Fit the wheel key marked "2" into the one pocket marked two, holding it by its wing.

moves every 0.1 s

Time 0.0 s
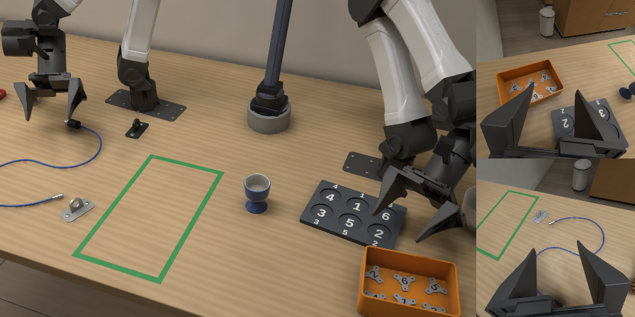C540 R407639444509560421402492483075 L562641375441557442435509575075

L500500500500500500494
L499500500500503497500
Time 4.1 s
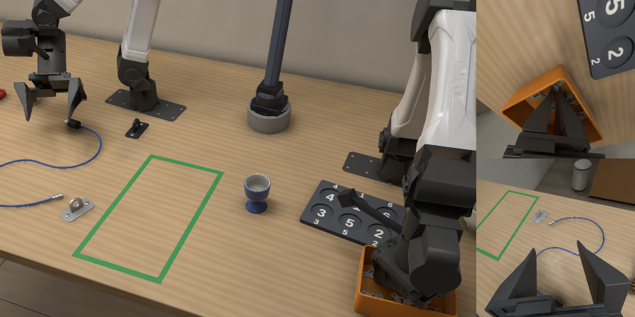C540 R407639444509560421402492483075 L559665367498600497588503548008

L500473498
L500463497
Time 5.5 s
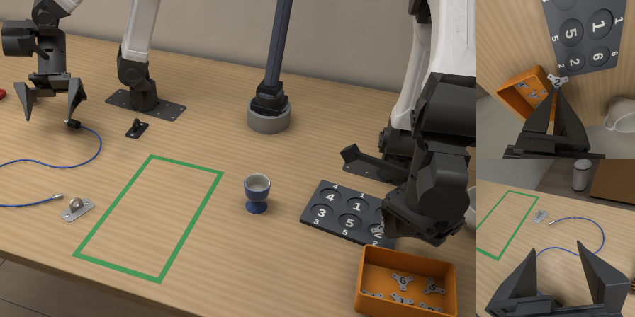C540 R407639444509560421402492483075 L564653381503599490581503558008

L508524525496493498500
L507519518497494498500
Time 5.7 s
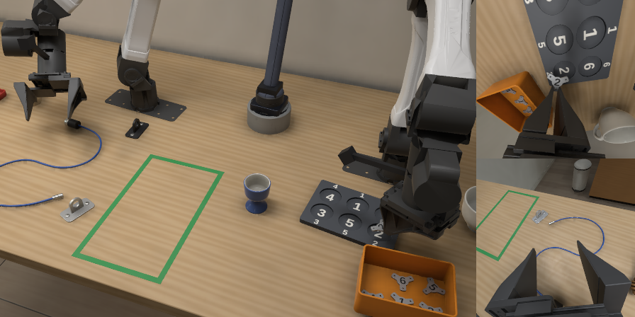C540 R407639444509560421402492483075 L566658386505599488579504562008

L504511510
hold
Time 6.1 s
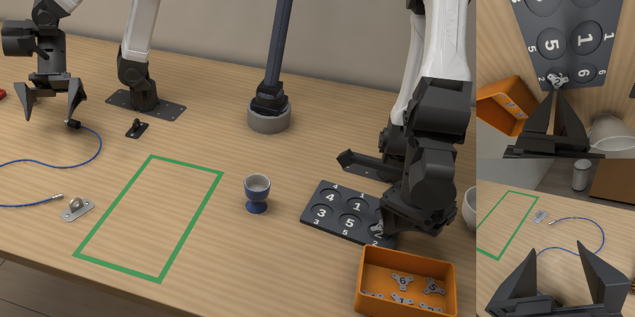C540 R407639444509560421402492483075 L567660389506599487577504564008

L500501500
L499504500
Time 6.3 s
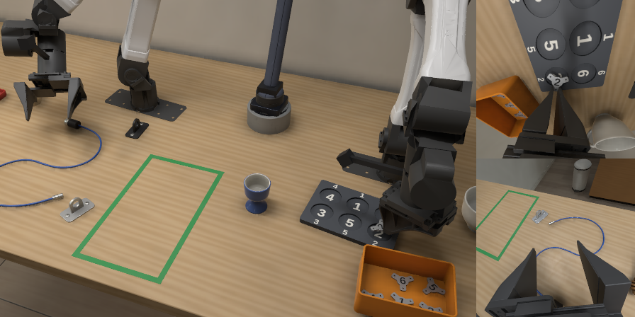C540 R407639444509560421402492483075 L567661389506599487577504564008

L498507501
L499509501
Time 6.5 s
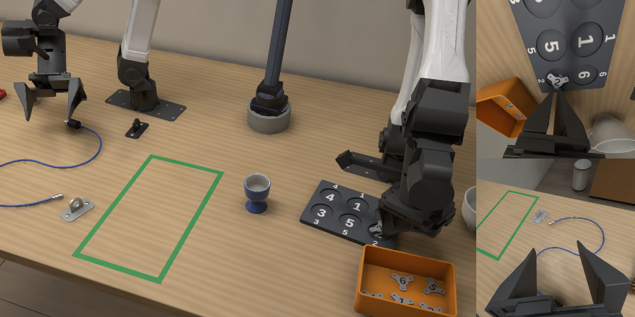C540 R407639444509560421402492483075 L566662389506599487577504564008

L500508500
L500507500
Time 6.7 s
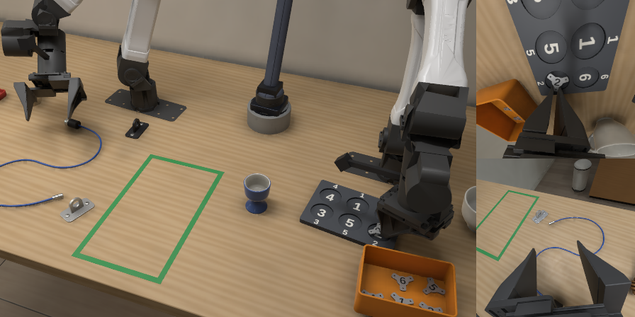C540 R407639444509560421402492483075 L566663389506599487577504564008

L500506500
L500504500
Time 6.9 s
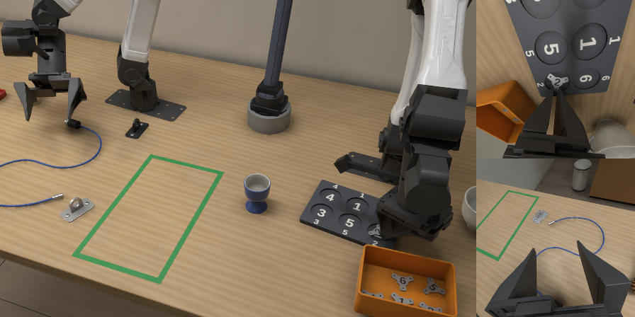C540 R407639444509560421402492483075 L566664389506599487577504564008

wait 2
L500504500500500500510
L500504500500500500509
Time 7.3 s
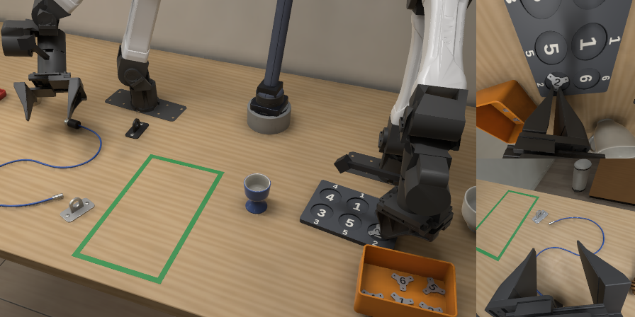C540 R407639444509560421402492483075 L566664389505599486577505564017

hold
hold
L501500501
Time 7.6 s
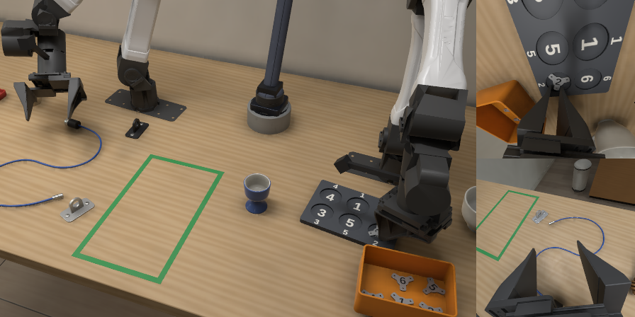C540 R407639444509560421402492483075 L566664389505599486577505564017

L501494501
L501484502501500499518
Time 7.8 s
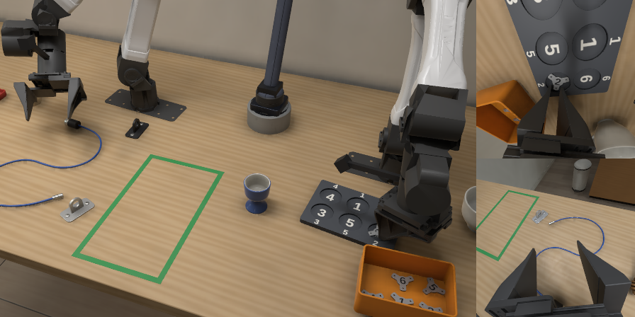C540 R407639444509560421402492483075 L566663389505599487577504564017

L500473500
L500465498499500500532
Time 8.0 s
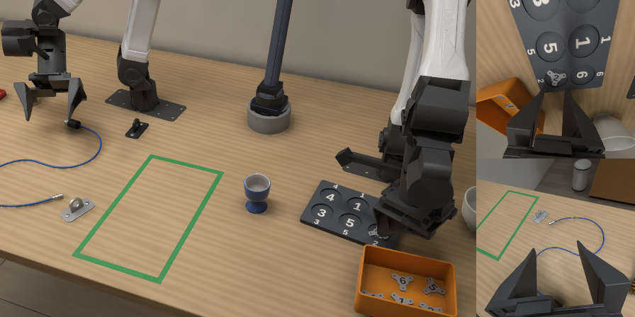C540 R407639444509560421402492483075 L566659390506599488577503564035

L500459498
L500457499499500500518
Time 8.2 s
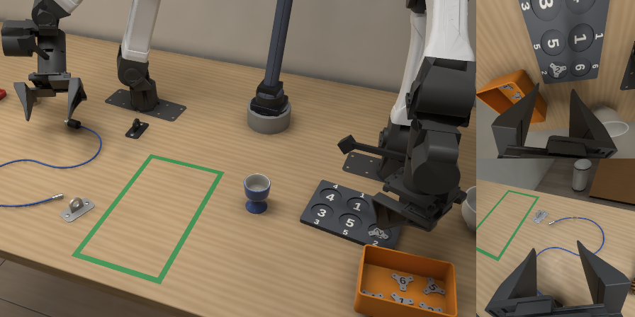C540 R407639444509560421402492483075 L566651389506599487577504564058

L500458500
L500463501
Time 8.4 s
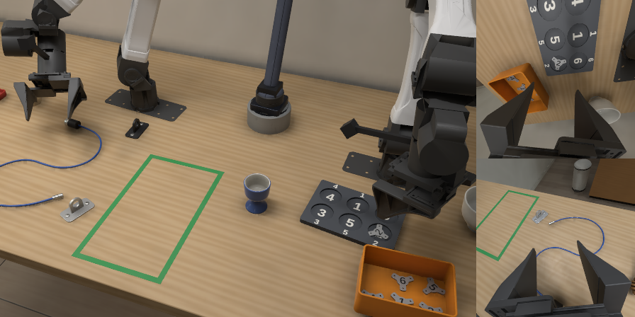C540 R407639444509560421402492483075 L566643389506599487577504564075

L500469501
L501475501
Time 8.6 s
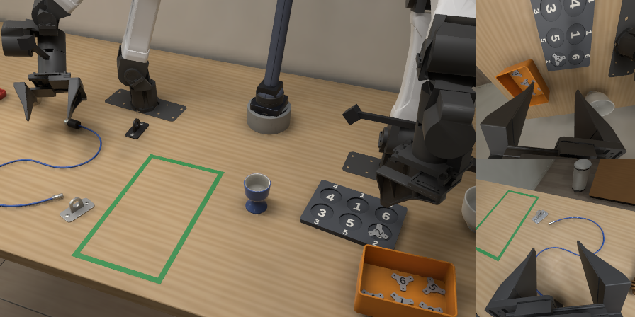C540 R407639444509560421402492483075 L566637389506599487577504564075

L500482500
L500489500
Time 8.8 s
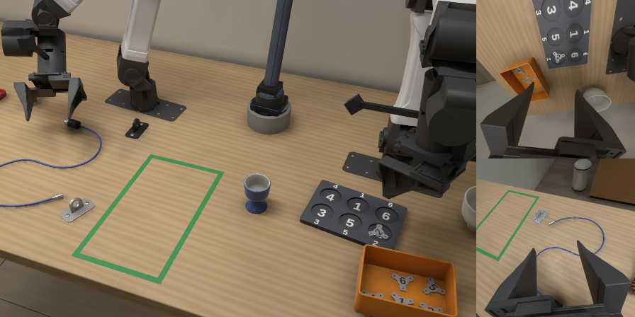C540 R407639444509560421402492483075 L566633389506599487577504564075

hold
hold
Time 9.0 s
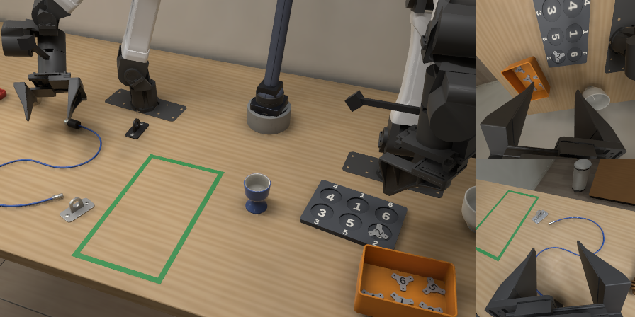C540 R407639444509560421402492483075 L566632389506599487577504564075

hold
hold
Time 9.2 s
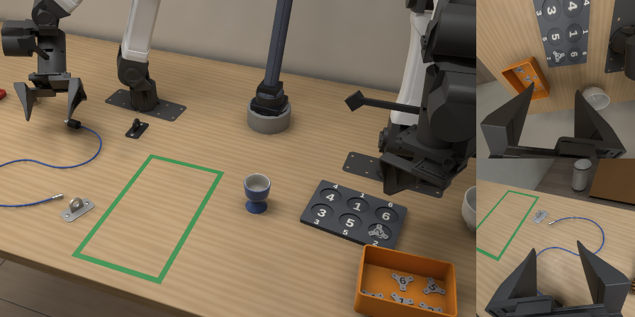C540 R407639444509560421402492483075 L566632389506599487577504564075

hold
hold
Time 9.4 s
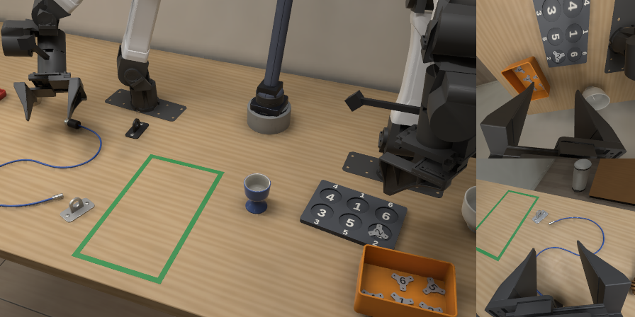C540 R407639444509560421402492483075 L566632389506599487577504564075

hold
hold
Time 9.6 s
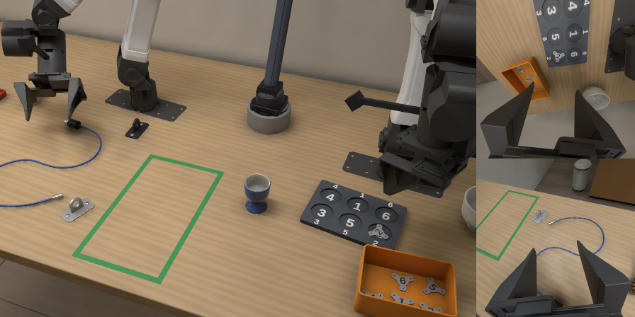C540 R407639444509560421402492483075 L566632389506599487577504564075

hold
hold
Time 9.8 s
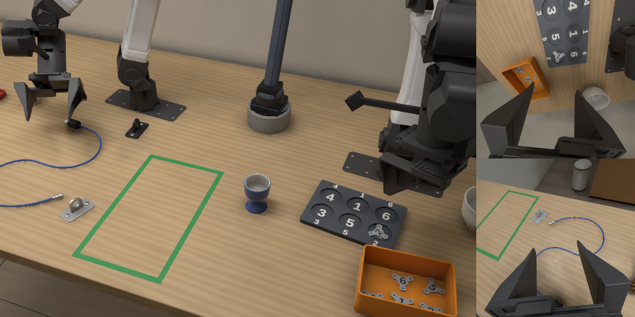C540 R407639444509560421402492483075 L566632389506599487577504564075

done
